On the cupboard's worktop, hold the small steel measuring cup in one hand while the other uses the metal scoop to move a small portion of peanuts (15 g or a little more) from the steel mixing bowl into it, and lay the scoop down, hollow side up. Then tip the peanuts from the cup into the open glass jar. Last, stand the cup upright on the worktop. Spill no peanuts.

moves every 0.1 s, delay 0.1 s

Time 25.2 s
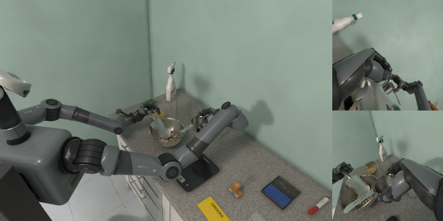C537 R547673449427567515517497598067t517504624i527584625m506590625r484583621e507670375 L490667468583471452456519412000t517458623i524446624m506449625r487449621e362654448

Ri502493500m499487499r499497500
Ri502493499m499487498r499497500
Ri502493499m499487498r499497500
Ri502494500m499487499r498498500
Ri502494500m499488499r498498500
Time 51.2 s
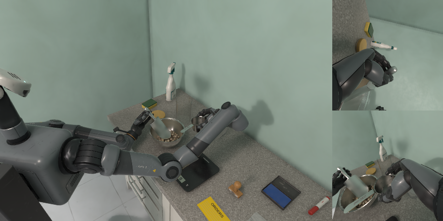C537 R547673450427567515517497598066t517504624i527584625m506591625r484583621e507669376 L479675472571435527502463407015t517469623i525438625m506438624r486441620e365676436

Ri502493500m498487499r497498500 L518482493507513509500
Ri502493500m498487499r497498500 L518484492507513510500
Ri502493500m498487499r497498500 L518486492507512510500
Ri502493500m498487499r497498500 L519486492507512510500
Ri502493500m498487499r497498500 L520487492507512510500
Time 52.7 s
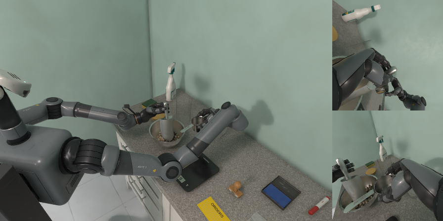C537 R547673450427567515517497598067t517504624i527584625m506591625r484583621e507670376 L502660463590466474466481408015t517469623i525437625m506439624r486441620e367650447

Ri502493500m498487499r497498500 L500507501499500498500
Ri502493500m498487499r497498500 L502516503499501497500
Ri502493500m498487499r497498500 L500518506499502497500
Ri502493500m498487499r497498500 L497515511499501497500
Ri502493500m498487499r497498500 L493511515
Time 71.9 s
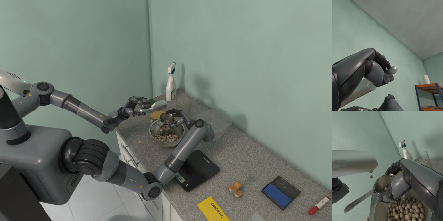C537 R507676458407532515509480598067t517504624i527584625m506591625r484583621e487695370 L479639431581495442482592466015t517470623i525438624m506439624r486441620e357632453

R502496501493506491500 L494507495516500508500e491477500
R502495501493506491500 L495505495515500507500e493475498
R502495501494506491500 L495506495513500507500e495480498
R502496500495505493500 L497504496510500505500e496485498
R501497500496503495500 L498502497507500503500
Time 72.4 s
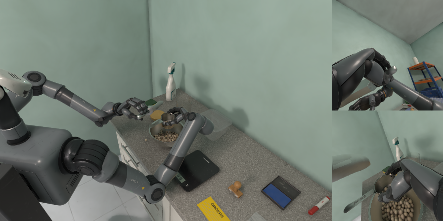C537 R508675458416550520517491598067t517504624i527584625m506591625r484583621e490693366 L477644429580524445467594492015t517470623i525438624m506439624r486441620e353619453

L499501499504500502500
R500499500499501499500
L499500500
hold
hold
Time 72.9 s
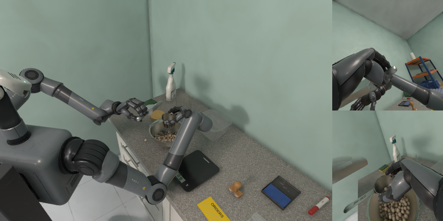C537 R509674458419555520520494598067t517504624i527584625m506591625r484583621e492692365 L476645428579530447463593498015t517470623i525438624m506439624r486441620e352616452

hold
L500499499
hold
R499499500 L499499499
hold
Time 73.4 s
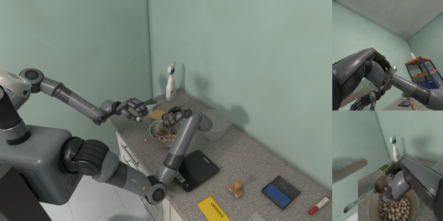C537 R509674458419555520520494598067t517504624i527584625m506591625r484583621e492692365 L476645428579530447463593498015t517470623i525438624m506439624r486441620e352616452

hold
hold
L498503505500498502500
L495506512500495504500
R499498500498501498500 L492510518501491505500
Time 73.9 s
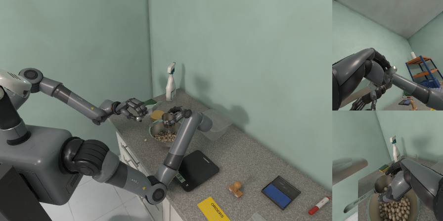C537 R509674458419555520520494598067t517504624i527584625m506591625r484583621e492692365 L475646429580531448461592496015t517470623i525438624m506439624r486441620e351616452

R499497500496503495500 L490513523501489507500e484495502
R499496500493505492500 L489515527500487509500e482492501
R499495500491507490500 L488516529500486509500e483491500
R499494500490508489500 L488517529501486509500e486490499
R499494500489508488500 L489517529501486510500e489487497
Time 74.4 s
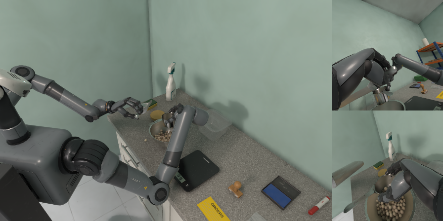C537 R509673459429568520529502596067t517504624i527584625m506591625r484583621e494689363 L470654444584543467451586486015t517470623i525438624m506439624r486441620e342613453

R499494500489508487500 L489518530501486510500
R499495501489509488500 L489517529501486510500
R499494501489509488500 L490515526500487509500
R499494501490508488500 L492513522500489508500
R499494501490508488500 L494510517501491506500
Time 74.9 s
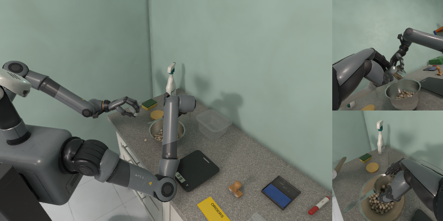C537 R509671459450586513546513588067t517504624i527584625m506591625r484583621e501681361 L463664461581557489442576471015t517470623i525438624m506439624r486441620e338607452

R499495501489508488500 L496506512501494504500i498520491m500510495r500502500
R499495501489508487500 L498503506
R499495501489508487500
R498495502490508489500 L499500500
R499495501491507491500e511473505
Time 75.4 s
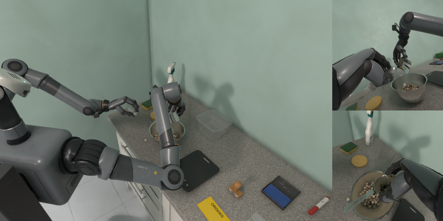C537 R510668459473596500562517576067t517504624i527584625m506591625r484583621e508669363 L462667465579561495441573467015t517470624i525438624m506439624r486441621e339604450

R499496501493505492500e510473501 Lm500509496r500503499
R499498500496503495500e506480500
R500499500498501498500
hold
hold
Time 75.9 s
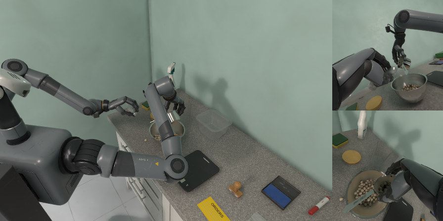C537 R510667459483598493569517570067t517504624i527584625m506591625r484583621e512658365 L462667465579561495441573467015t517470624i525438624m506439624r486441621e339604450

hold
hold
R499499500497500500500e502492502
R499499500494501501500e504482505
R500499501491501501500e505474508
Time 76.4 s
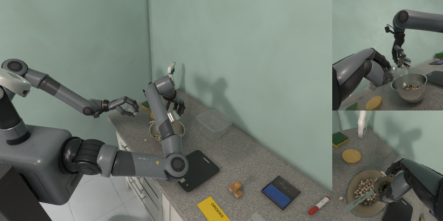C537 R510667459483598490569520570067t517504624i527584625m506591625r484583621e512657365 L462667465579561495441573467015t517470624i525438624m506439624r486441621e339604450

R500500501488501502500e505468510
R500500501487502502500e503470514 L500499500
R500499501486502502500e501475517
R501499501486501503500e499483521 Le503496498
R501499501486501503500e498488523 L499500500500500501500
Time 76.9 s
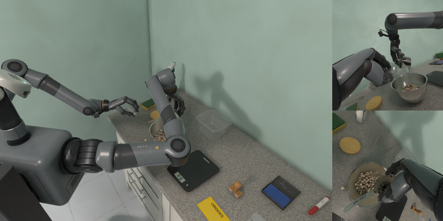C537 R510668459479592467570538560067t517504624i527584625m506591625r484583621e514642372 L462667465579561495441573467015t517470624i525438624m506439624r486441621e339604450

R500500501487501502500e497490522
R500500500488501501500e497493519
R499500501491501501500
R499500500494501501500e498496510 L499500499e499500500
R500500500497500501500
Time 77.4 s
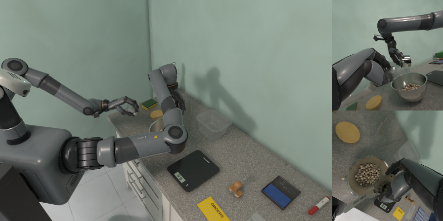C537 R510667459475582448570552549067t517504624i527584625m506591625r484583621e512638383 L462667466578562495440573467015t517470624i525438624m506439624r486441621e340603450

hold
R500499499500500500500
hold
hold
hold
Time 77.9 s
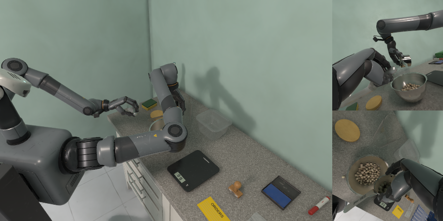C537 R510667459474581447569554548067t517504624i527584625m506591625r484583621e512637384 L462667465578562495440573467015t517470624i525438624m506439624r486441621e340603450

hold
R499499500501497500500e501496496
R498499501502493499500e501491494
R498499501504489499500
R498499501505485499500e502491488
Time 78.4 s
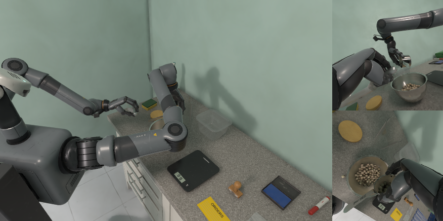C537 R510667459479582447566552554067t517504624i527584625m506591625r484583621e512635383 L462667465578562495440573467015t517470624i525438624m506439624r486441621e340603450

R498499501505483499500 Li499519492r500504499
R497499501506483499500
R497499501506483499500
R498499501506483499500
R498498502506482499500
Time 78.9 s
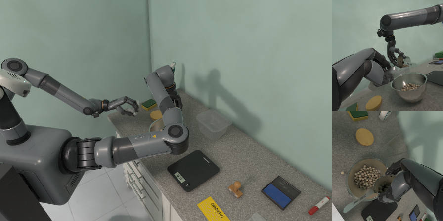C537 R509667460497588452545544578067t517504624i527584625m506591625r484583621e513631376 L462667465578562495440573467015t517470624i525438624m506439624r486442621e340603450

R497499501506482499500
R497499501506483500500
R498499501506483499500e500494484
R498499501506482499500
R498499500506482499500
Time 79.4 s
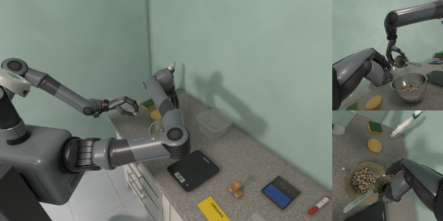C537 R509667462513593465516533593067t517504624i527584625m506591625r484583621e513627368 L462667465578562495440573467015t517470624i525438624m506439624r486442621e340603450

R498499501506483499500
R497499501506483499500
R498499500505484500500
R499499500505486500500
R499499500504489499500 Lr500505498
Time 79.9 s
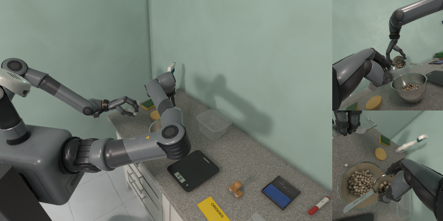C537 R508667463523595481485523596067t517504624i527584625m506591625r484583621e511617360 L462667465578562495440573467015t517470624i525438624m506439624r486442621e340603450

R499499500502493499500
R500500500501497500500
hold
hold
hold
